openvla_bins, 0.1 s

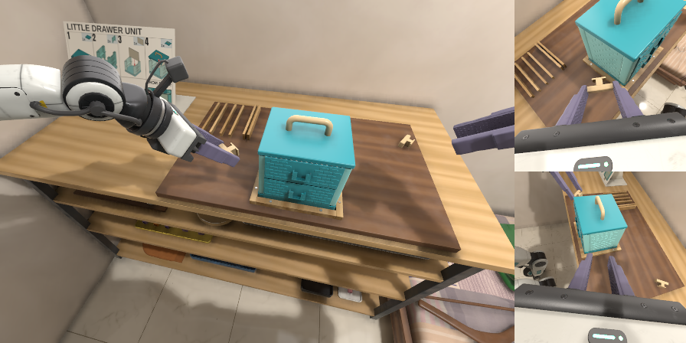R 323 -53 348, -59 19 79, 56 -61 56, 34. L -72 -43 494, 51 23 83, 60 60 -54, 55. Base. Camera 487, 0 -67 -74

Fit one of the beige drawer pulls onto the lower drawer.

128 128 128 128 128 128 67 135 140 114 128 118 119 88 128 128 128
